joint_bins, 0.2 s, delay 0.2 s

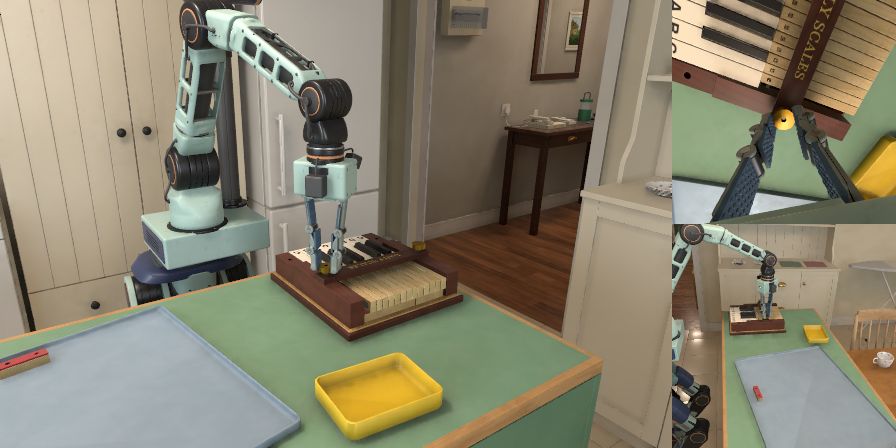R joints 0 23 11 93 -5 64 -113, 524 73 111, -1 0 -100, 82 58 -1, 25. Torso joints 303. Base. Camera 1254 -379 472, -79 52 -32, 55 84 0

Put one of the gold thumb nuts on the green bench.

132 128 133 128 126 128 56 31 127 128 128 128
